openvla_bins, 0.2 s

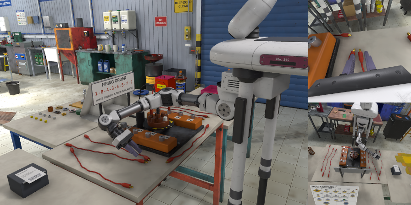R -81 244 1222, 74 66 -12, -41 30 -86, 29. Base. Camera 662, -4 -95 -31

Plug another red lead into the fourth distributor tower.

132 137 129 128 131 129 66 128 128 128
